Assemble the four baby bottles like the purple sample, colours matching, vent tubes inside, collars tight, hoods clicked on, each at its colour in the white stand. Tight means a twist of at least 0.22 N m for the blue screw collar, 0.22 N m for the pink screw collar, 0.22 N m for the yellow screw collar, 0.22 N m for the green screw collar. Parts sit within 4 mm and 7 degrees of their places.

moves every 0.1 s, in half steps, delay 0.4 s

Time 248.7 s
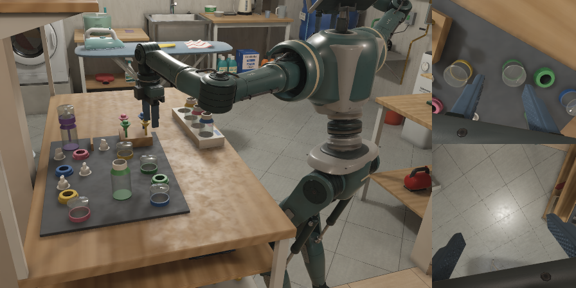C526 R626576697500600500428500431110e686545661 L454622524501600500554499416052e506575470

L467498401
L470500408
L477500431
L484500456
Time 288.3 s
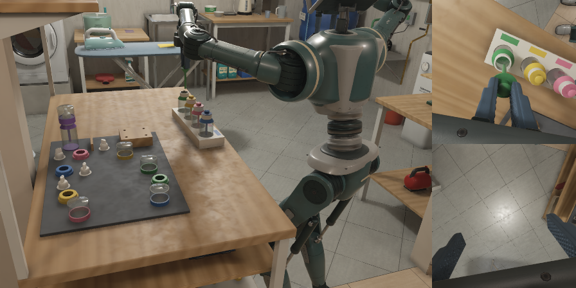C526 R626576697500600500428500431110e686545661 L474606633500600500554500416018e488565560

L498546499
L500554500
L500566500
L500564500
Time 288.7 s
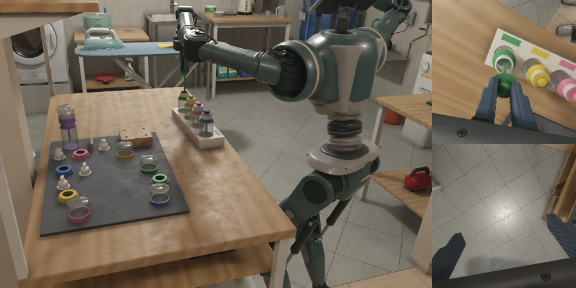C526 R626576697500600500428500431110e686545661 L473611633500600500554500416018e488567560

L500550500
L500536500
L500524500
L500514500
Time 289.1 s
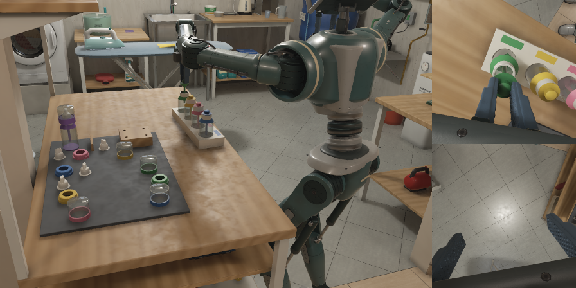C526 R626576697500600500428500431110e686545661 L473624633500600500554500416018e486574559

hold
L500500500498498499500
hold
L500500500500500500500
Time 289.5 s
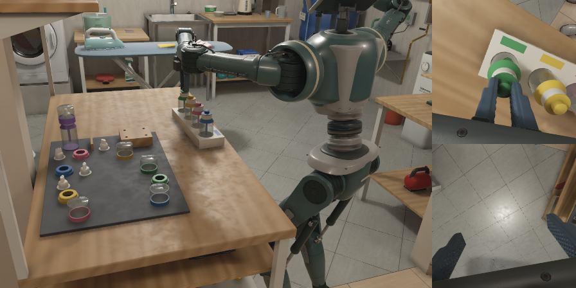C526 R626576697500600500428500431110e686545661 L473630633500600500554500416018e486577559

hold
hold
L500500500500500500516
hold
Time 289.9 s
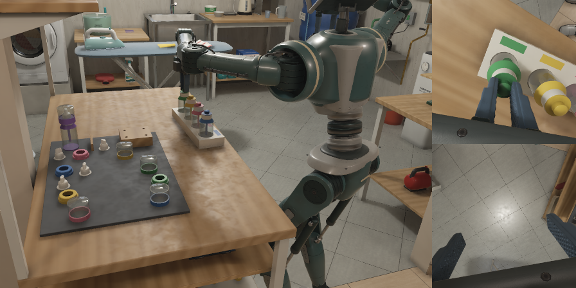C526 R626576697500600500428500431110e686545661 L473630633500600500554500416018e486577559

hold
hold
L500496500
L498478499
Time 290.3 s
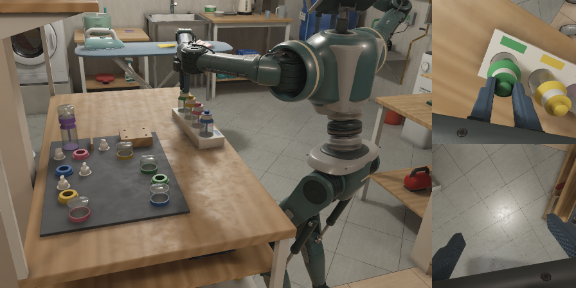C526 R626576697500600500428500431110e686545661 L473630633500600500554500416028e486577559

L493460495501496498500
L479464478502484494500
L462480457506472492500
L451490448508464491500
L451492446508464491500
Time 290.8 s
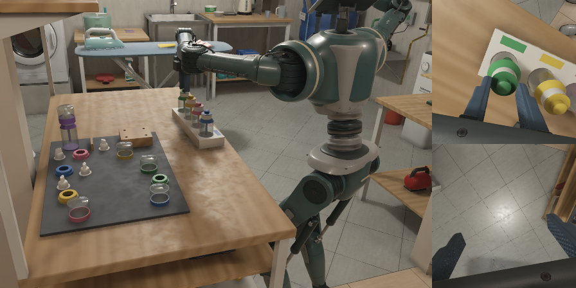C526 R626576697500600500428500431110e686545661 L473628633500600500554500416034e486576559

L451492448508464491500
L451492448510464491500
L451492448510462491500
L449492447509462493503
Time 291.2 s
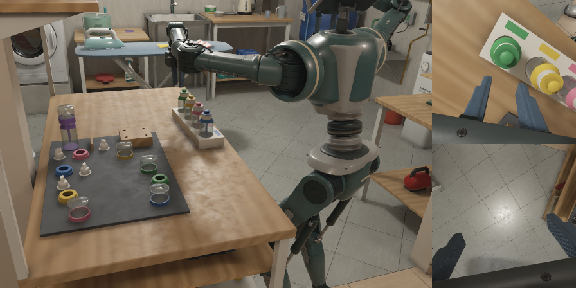C526 R626576697500600500428500431110e686545661 L466623625504600504568500427034e483575551

L448492449511464494500
L448492449511464496500
L446492448512464497500
L446492448512464497500
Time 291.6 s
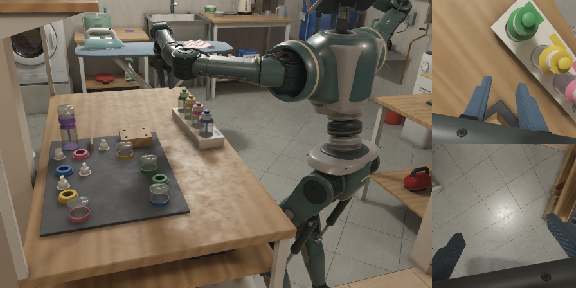C526 R626576697500600500428500431110e686545661 L456621614508599513585500448034e481576538

L446492448512464497500
L448492449512464498500
L446492448513464499500
L444490448513462499500
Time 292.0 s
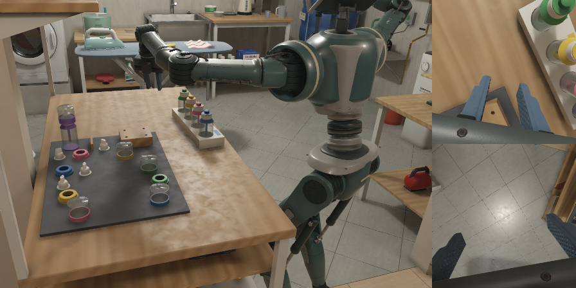C526 R626576697500600500428500431110e686545661 L445620603507597523596500473037e480577527

L444492448511462500500
L444492448512464503503
L444492448512464503500
L443490445512464503500
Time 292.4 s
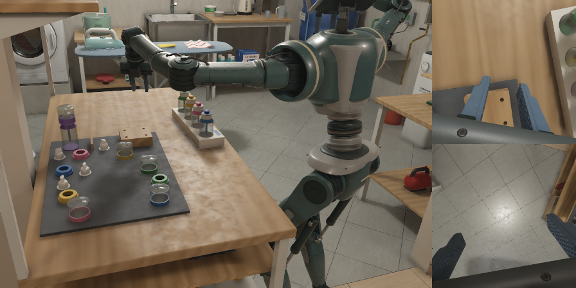C526 R626576697500600500428500431110e686545661 L433618592500594533600500499037e481578516

L443490445512464503500
L443490445513462506500
L442492447512462507500
L442492447510464507500
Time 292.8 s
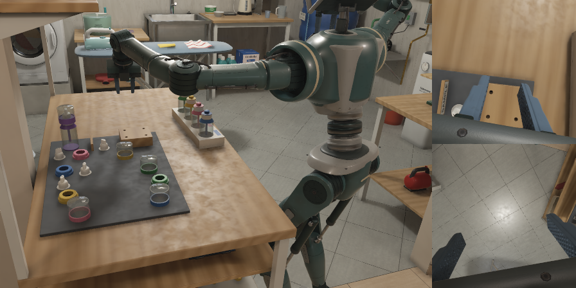C526 R626576697500600500428500431110e686545661 L420616579488591541596500529040e483578507

L443492445510464507500
L442490442509464508500
L442490442509464508500e505492483
L442490442509462508503
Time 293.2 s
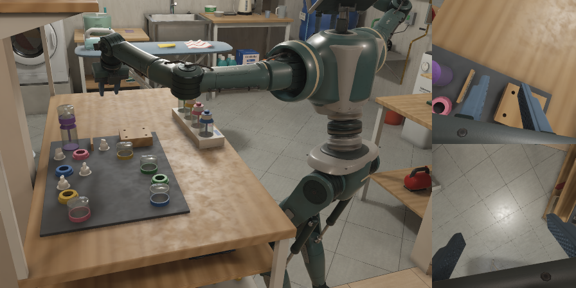C526 R626576697500600500428500431110e686545661 L410614569475587543586500551040e484578502

L442490442507462509500
L442492442506462511500
L442492442506464511500
L445498441506464511500
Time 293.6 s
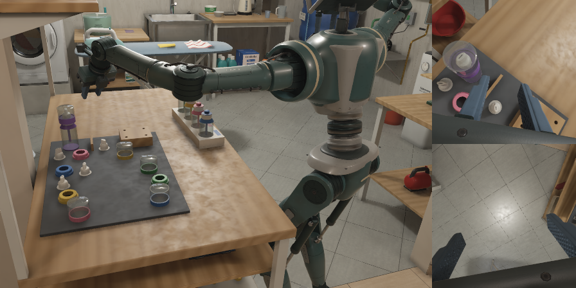C526 R626576697500600500428500431110e686545661 L396612555457581539567499574040e486577498

L448522445506464511500
L452552449504468511500
L465584465501478507500
L481602483500488504500
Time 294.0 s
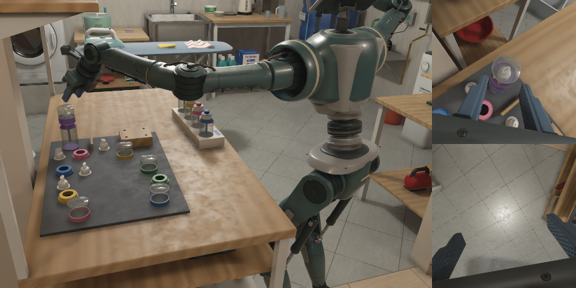C526 R626576697500600500428500431110e686545661 L386610544443577531548500588043e486577498

L493610495
L499602497
L500576500
L500548500
